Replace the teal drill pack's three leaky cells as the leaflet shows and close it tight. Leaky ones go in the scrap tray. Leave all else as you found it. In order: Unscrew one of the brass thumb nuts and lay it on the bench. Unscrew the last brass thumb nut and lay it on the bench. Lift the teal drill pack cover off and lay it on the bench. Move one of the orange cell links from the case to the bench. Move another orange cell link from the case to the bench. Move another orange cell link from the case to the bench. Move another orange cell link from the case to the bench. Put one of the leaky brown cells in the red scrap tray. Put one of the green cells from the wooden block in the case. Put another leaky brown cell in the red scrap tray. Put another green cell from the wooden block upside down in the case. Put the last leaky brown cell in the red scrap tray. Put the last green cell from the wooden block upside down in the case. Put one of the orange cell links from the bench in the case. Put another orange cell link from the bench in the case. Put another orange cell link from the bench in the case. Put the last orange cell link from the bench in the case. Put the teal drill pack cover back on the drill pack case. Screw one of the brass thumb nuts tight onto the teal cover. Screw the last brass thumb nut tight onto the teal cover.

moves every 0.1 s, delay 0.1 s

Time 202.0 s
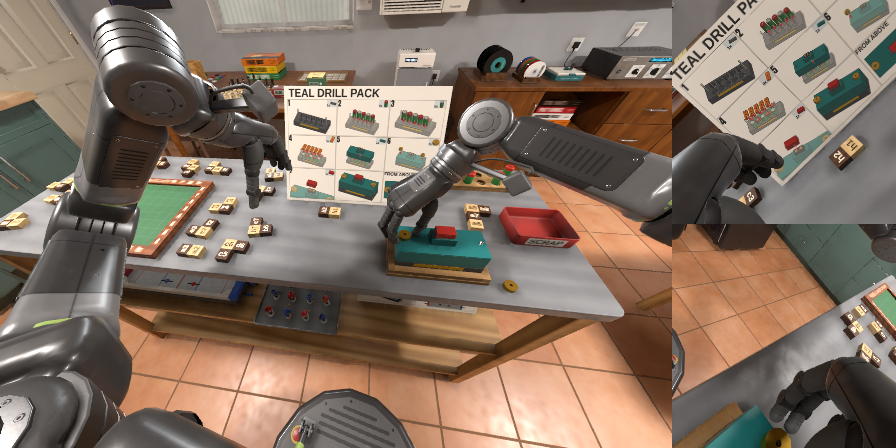C547 R533593324501600500400501497033t514522624i524571625m506570625r490541563l479539558e605548269 L468565334500600499468499405096t515512623i521394624m504394625r487393622l472396602e401567311 E518540

R500499498501556501500t501501500r500500502l500500502e523465470
R500499498501549501500r500500502
R501499499500545501500e499456484
R501499499500543501500t501501500
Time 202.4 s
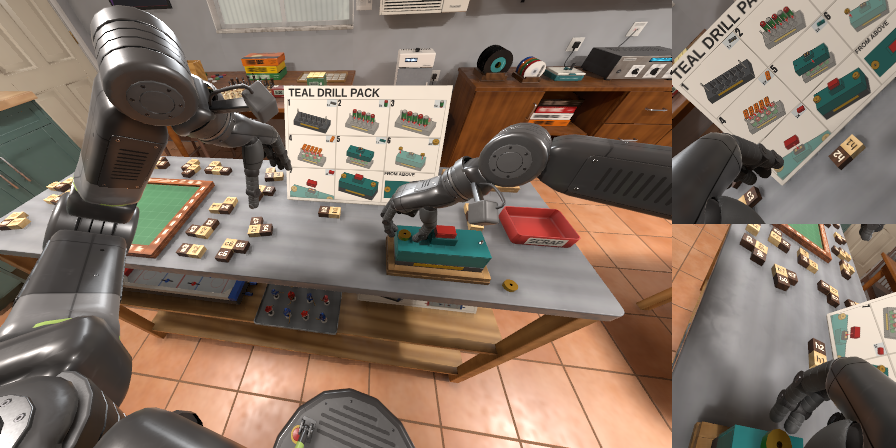C547 R533593324500600500416500554033t515523624i524571625m506570625r490541565l478539560e611537261 L468565334500600499468499405096t515512623i521394624m504394625r487393622l472396602e401567311 E518540

R500499498500541500500
R500499498500541500500r500499501e486474500
R500500498500543500500e489498510
R500499500501547500500e488510518
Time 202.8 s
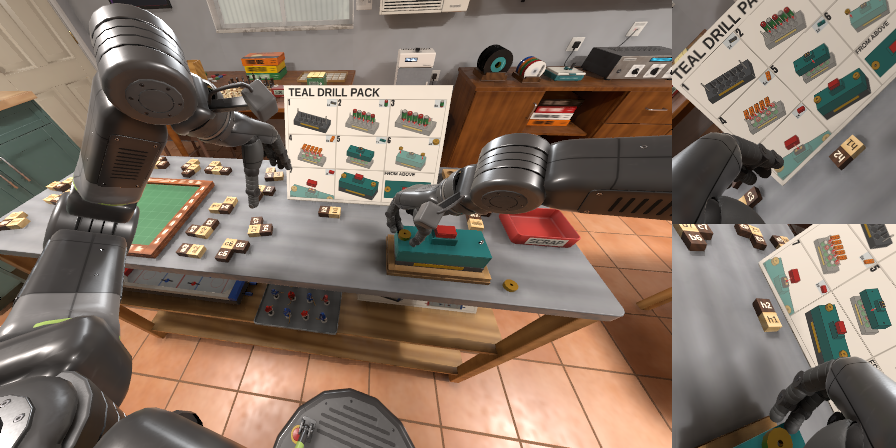C547 R533593323500600499455501589032t515524624i524571625m507570625r490540566l478539560e607523258 L468565334500600499468499405096t515512623i521394624m504394625r487393622l472396602e401567311 E518540

R500499500501552500500
R500499500501557500500m500501500e460490527
R500499499500561500500
R500499499500563500500t500499500e447488528
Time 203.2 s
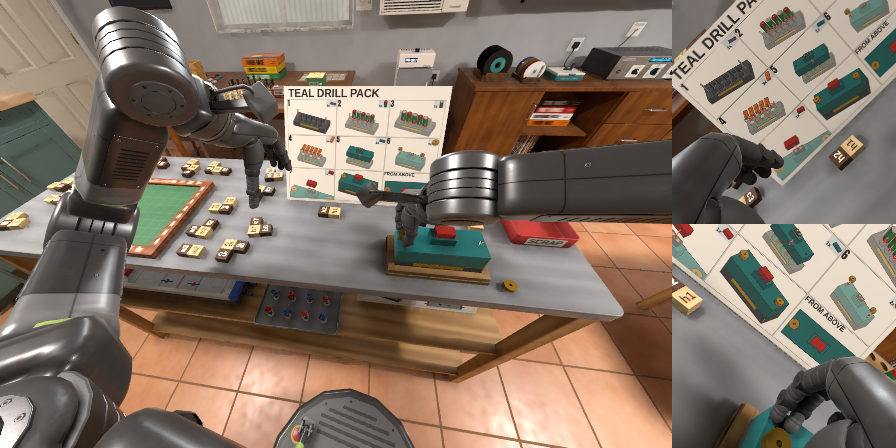C547 R533593324499600500531500595032t515524624i524571625m507570625r490540566l478539560e595522268 L468565334500600499468499405096t515512623i521394624m504394625r487393622l472396602e401567311 E518540

R500499499500563500500
R500499498499562499500e446496523
R501500498499562499500e448500520
R500499498499562500500
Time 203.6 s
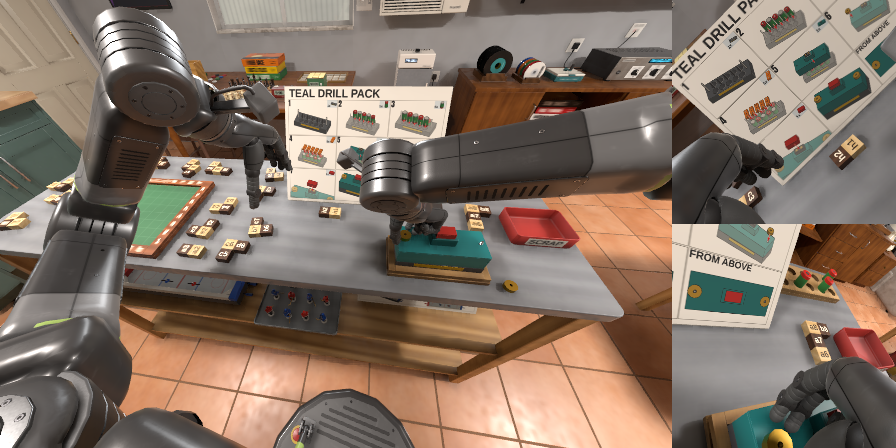C547 R533593324499600501585500553033t515523624i524571625m507571625r490540566l478539560e581521275 L468565334500600499468499405096t515512623i521394624m504394625r487393622l472396602e401567311 E518540

R500499498500563500500e470528521
R500499498499561500500t500501500e482542521 Le500502500
R501500498499554500500e485531515
R501500498499542500500e481505505 Le499500499
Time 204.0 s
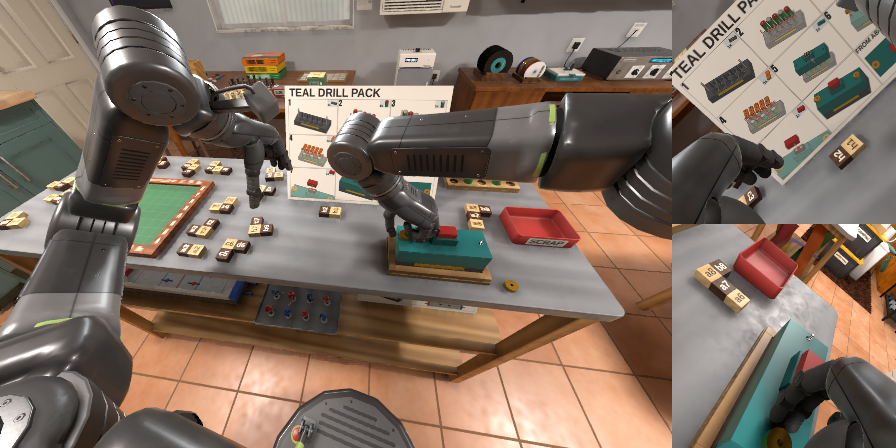C547 R533593324500600501597500476033t515523624i524571625m507571625r490540566l478539560e569528282 L469565334500600499468499405096t515512623i521394624m504394625r487393622l472396602e401567311 E518540

R500499498500528500500e478481496
R500499498500514500500
hold
R501499499
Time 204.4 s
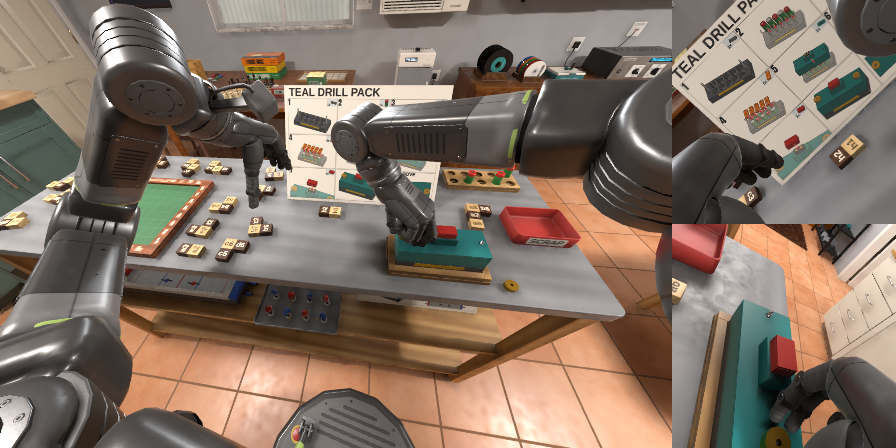C547 R533593323501600500583500445032t515524624i524570625m507571625r490540566l478539560e562526283 L468565334500600499468499405096t515512623i521394624m504394625r487393622l472396602e402567311 E518540

hold
Rt500502500i499499500m500498500
Rt500504500i499497500m500496500
R500499498500499500500t500504500m500496500
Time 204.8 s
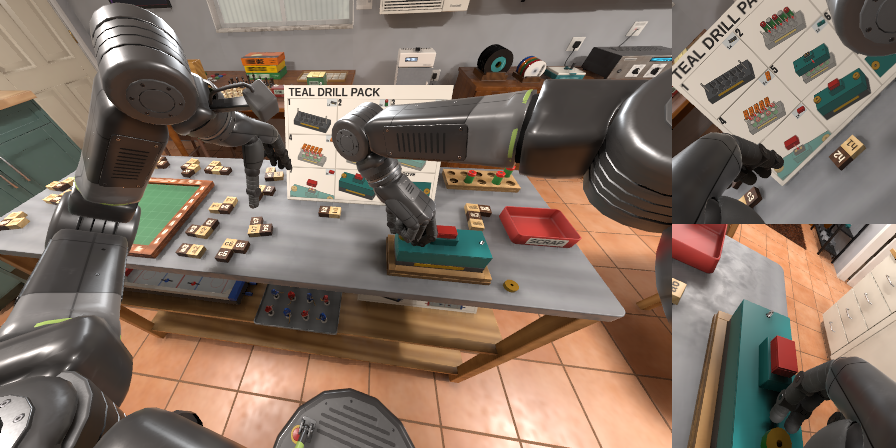C547 R533593323500600500584500445030t515525624i524570625m507570625r490540566l478539560e562526283 L468565334500600499468499405096t515512623i521394624m504394625r487393622l472396602e401567311 E518540

R501499499500498500500t500504500i500497500m500496500e503506502
Rt500504500i500497500m500496500e505508502
R502499499500498500500i500497500m500496500
R501500499501497500500t500504500i500497500m500496500e505506501
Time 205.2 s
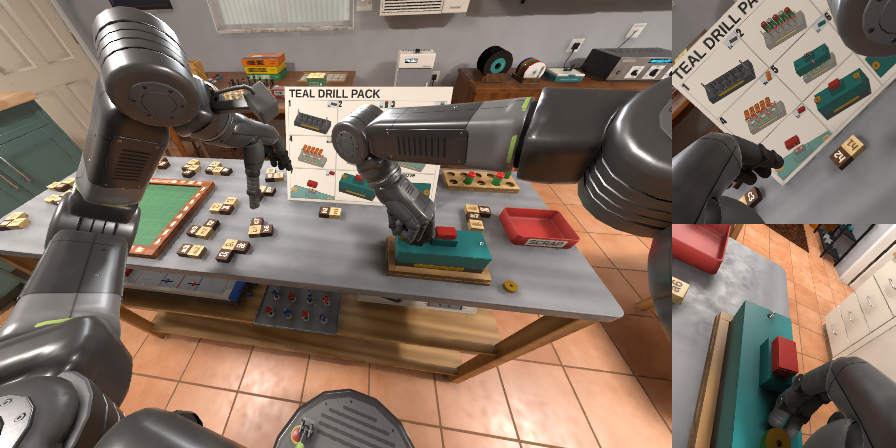C547 R533593324500600500585500447021t515529624i523565625m507564625r490540566l478539560e564528284 L468565334500600499468499405096t515512623i521394624m504394625r487393622l472396602e401568311 E518540

R501499499500492500500t500499500i500497500m500501500e505507502
R501499499500485500500i500496501m500501500e510509502
R501499499500471500500t500504499i500501500m500498499r500500499e514509500 Le500502500
R500499499501458500500t500511498i500498499m500494499r500501498l501500498e517498496
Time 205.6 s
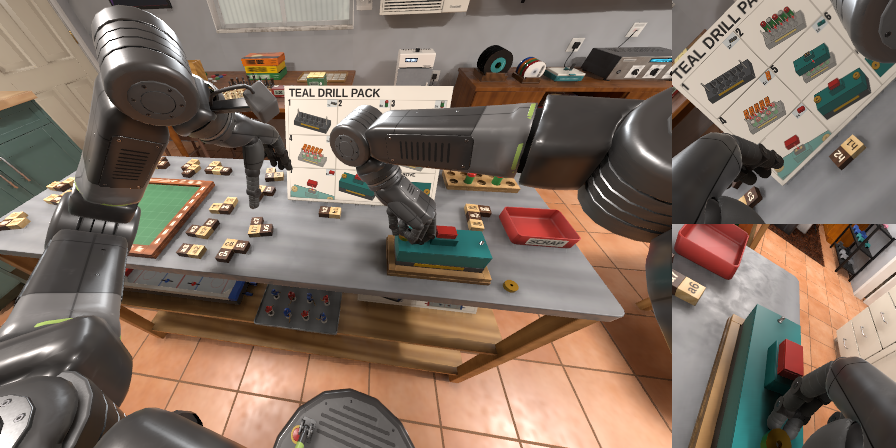C547 R533593323500600500591500459021t515528624i524563626m506564625r490540566l478539560e566530284 L468565334500600499468499405096t515512623i521394624m504394625r487393622l472396602e401567311 E518540

R500499498500449500500t501515496i499496498m499492498r500500497e514476488
R501499498500447500500t500515495m499492497r500500497l501500497e514466483
R501499498500447500500t499512496m500493497r500500497
R501499498500447500500t498513496r500500497l501500497
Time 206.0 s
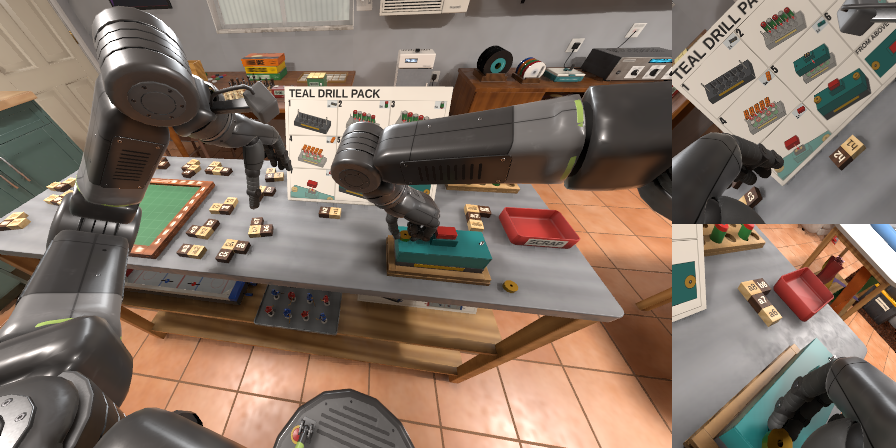C547 R533593324500600500595500530016t517532624i523563625m506563625r490540563l479539557e574522279 L469566334500600499468500405096t515512623i521394624m504394625r487393622l472396602e402568311 E518540

R501499499500448500500t498515495i500495498m500492496r500500497
R501499499500448500500t498516495r500500497l500500498
R501499499500448501500r500501497l500500498
R501498499500448501500m500492497l500500498
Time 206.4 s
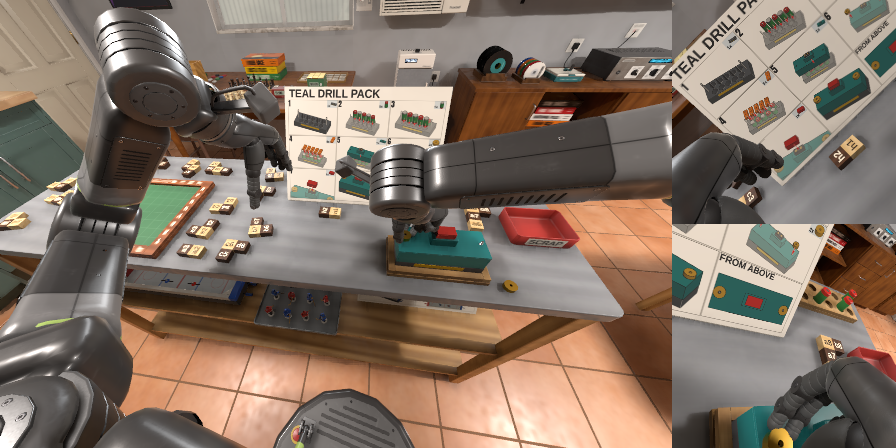C547 R533593324501600500562500578016t517532624i524562624m506563625r490540560l479539554e584521274 L469566334500600499468499405096t515512623i521394624m504394625r487393622l472396602e402568311 E518540

R501498499500447501500e546513476
R501499500501447501500t498515495m500491497r500501498l500501498
R501499500501447501500e538516476
R501499500500448501500
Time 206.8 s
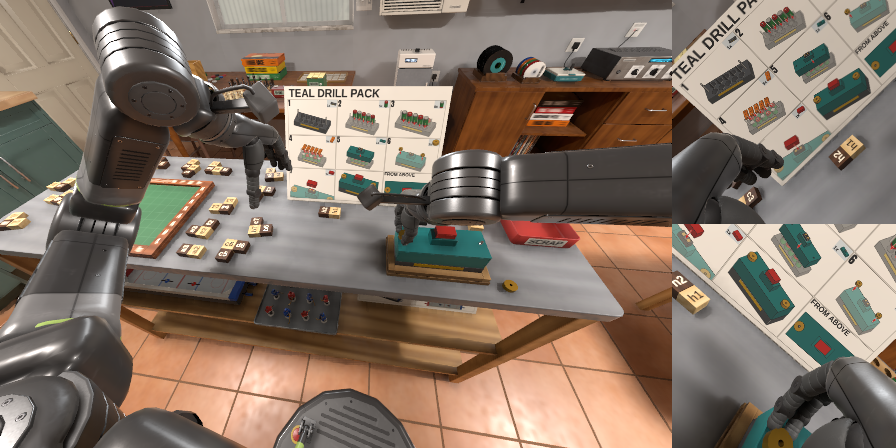C547 R533593323501600500499500600016t517532624i524562624m506563625r490541557l479540552e601526266 L468565334500600499468499405096t515512623i521394624m504394625r487393622l472396602e401568311 E518540

R501498500500450501500t498515495r499501499l500501499
R501498500500453501500
R501499500501456501500e512523497
R501499500501457501500e506521502
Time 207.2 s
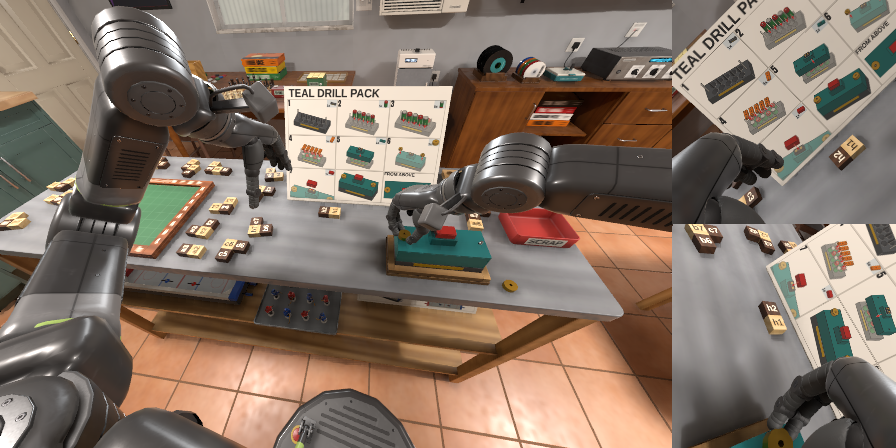C547 R533593323501600500439501579016t516532624i524562624m506563625r490542556l478541551e610532259 L468565334500600499468499405096t515512623i521394624m504394625r487393622l472396602e401568311 E518540

R500498500500457501500
R500499500499454500500
R500499500499450500500
R500498500500447501500e478525526
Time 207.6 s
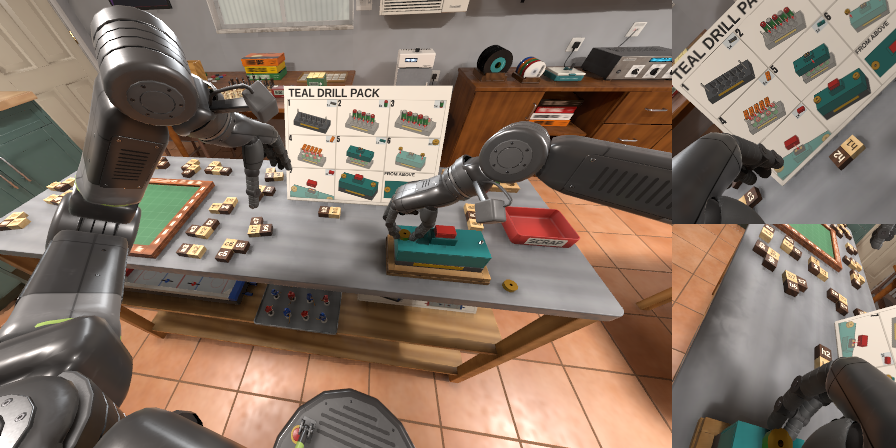C547 R533593324501600500406501534016t516531624i524562624m506563625r490542556l478541551e611542262 L468565334500600499468499405096t515512623i521394624m504394625r487393622l472396602e401568311 E518540

R500498499500447501500
R499498499500447500500
R499499499499447500500
R499499499499447499500e453503530
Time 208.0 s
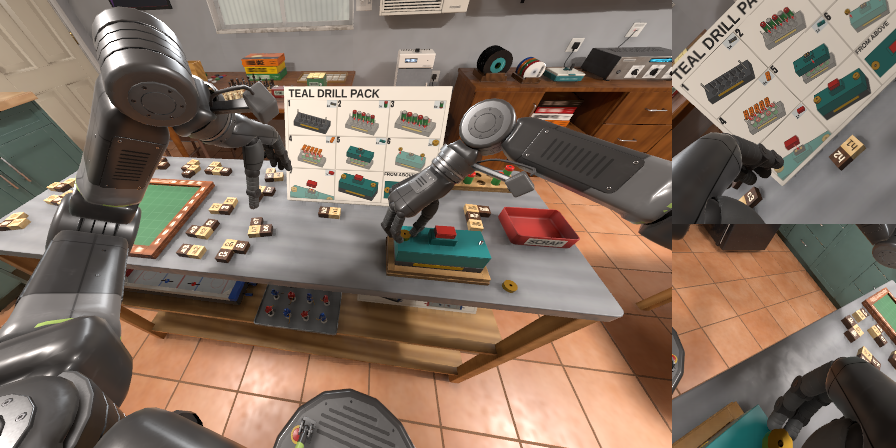C547 R533593324500600501406500467016t516531624i524562624m506563625r490542556l478541551e602550272 L468565334500600499468499405096t515512623i521394624m504394625r487393622l472396602e401568311 E518540

R499498499499448499500t497516495i499496499r500501500l500501500
R499498498500456499500
R499499498499467500500
R499498498499481500500
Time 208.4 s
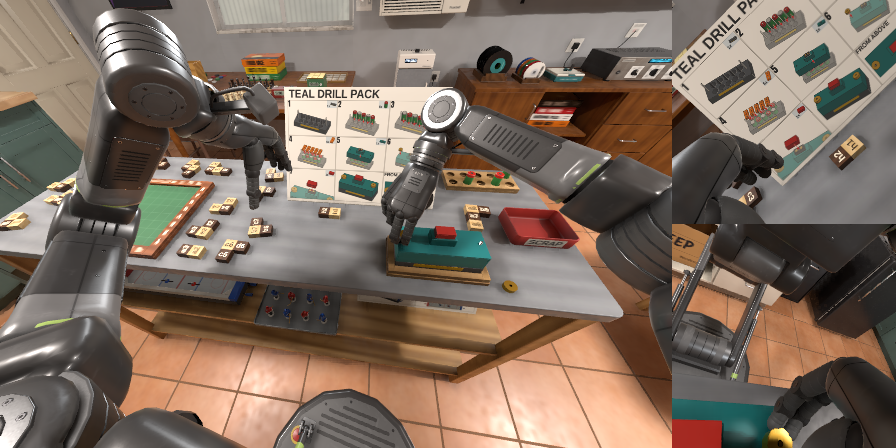C547 R533593324499600501442501418016t516531624i524562624m506563625r490543556l478542551e587551281 L468566334500600499468499405096t515512623i521394624m504394625r487393622l472396602e401568311 E518540

hold
hold
R499498498500500499500
hold
R500499499500500500500
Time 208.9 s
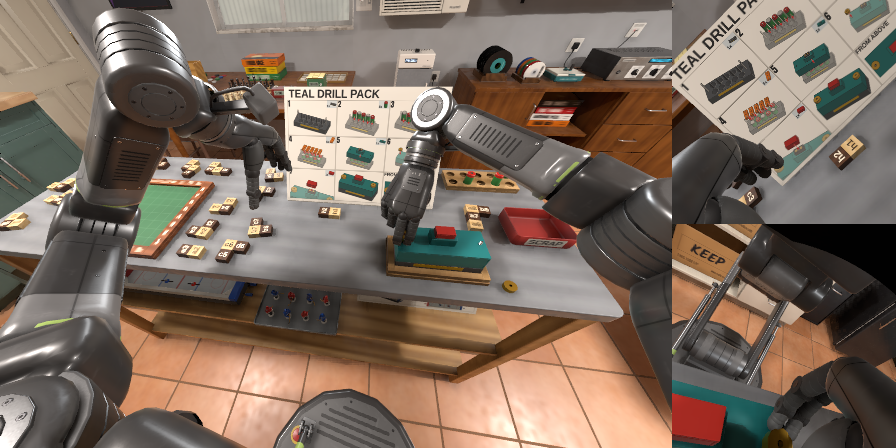C547 R533593324499600500452500412016t516531624i523562624m506563625r490543556l478542551e582551283 L468566334500600499468499405096t515512623i521394624m504394625r487393622l472396602e401568311 E518540

hold
hold
hold
R499499498500501499500t498509497i500498499m500494497
R498498497500502499500t500502500i500499500m500499500
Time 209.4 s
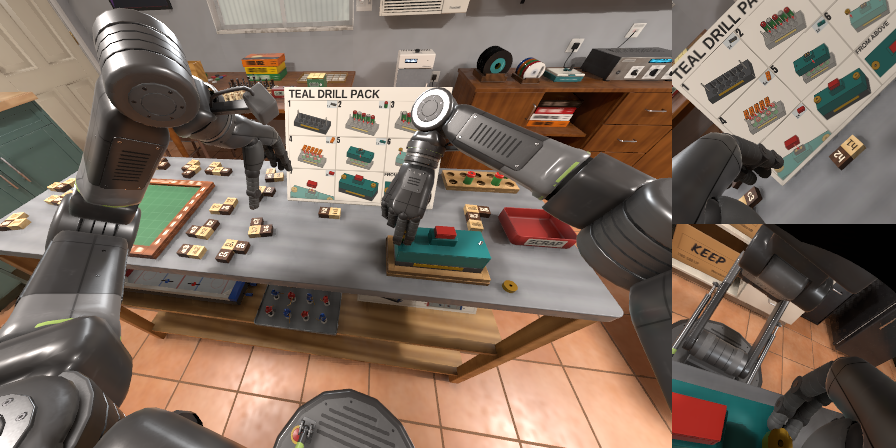C547 R533593324499600501452500412016t516532624i523562624m506563625r490543556l478542551e582551283 L468566334500600499468499405096t515512623i521394624m504394625r487393622l472396602e401568311 E518540

R497498497t500499500i500501500m500501500
R498498498499502499500t500499500i500502500m500502500
R498499498499502500500t499499499i500503500m500503500
R499499498499504500500t499499499i500503500m500503500
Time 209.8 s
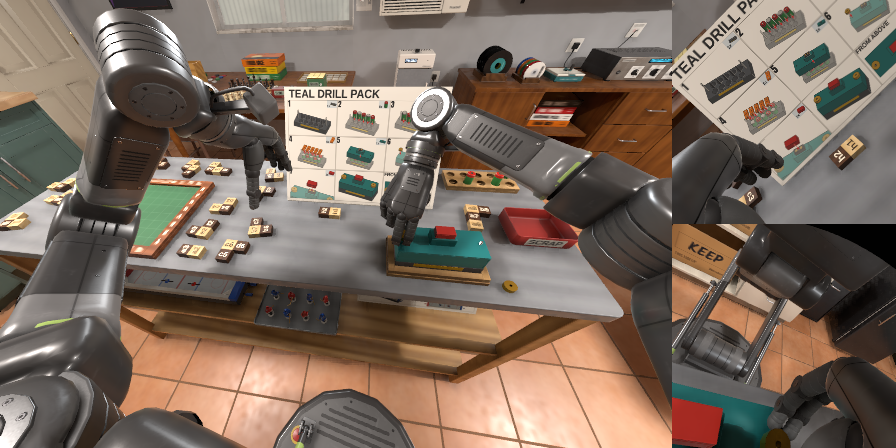C547 R533593324500600501451501413020t517528625i524563624m507564625r490543556l478542551e582551283 L468566334500600499468499405096t515512623i521394624m504394625r487393622l472396602e401568311 E518540

R499499498500511500500t498495499i500505500m500505500r500499502l501499502
R500499498500520500500t498495500i500504501r500497504l500499503
R501499498500536500500t497496500m500503500r500498506l501498506e532501485
R502499499500550500500t499499501r500499503l500499503
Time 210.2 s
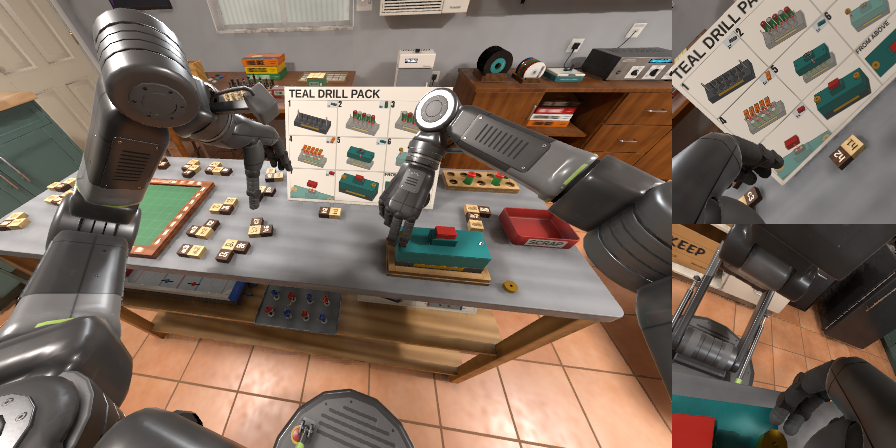C547 R532593324500600500440500420030t516524624i524569625m507569625r490541558l478541553e585552282 L468566334500600499468499405096t515512623i521394624m504394625r487393622l472396602e401568311 E518540

R502499499500560500500i500501500r500500502e550496470
R501498499500562500500r500500502l500500502
R501498498501562501500
R500499498501561501500r500500502e535477466
